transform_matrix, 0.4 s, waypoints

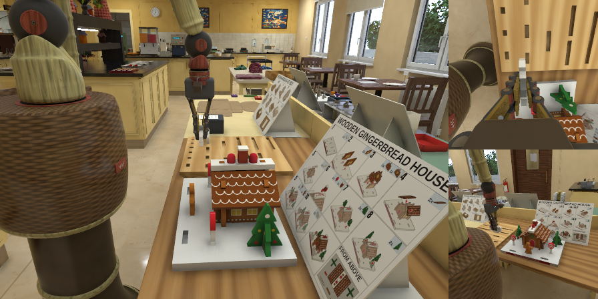R 402 187 157, 1 2 -100, 98 18 1, 11. Base. Camera 594 -718 445, -12 93 -35, 99 13 1
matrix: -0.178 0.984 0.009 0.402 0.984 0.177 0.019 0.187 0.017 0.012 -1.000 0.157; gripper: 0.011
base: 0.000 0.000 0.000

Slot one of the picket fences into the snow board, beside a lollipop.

matrix: -0.187 0.982 0.007 0.417 0.982 0.186 0.010 0.036 0.008 0.009 -1.000 0.170; gripper: 0.000
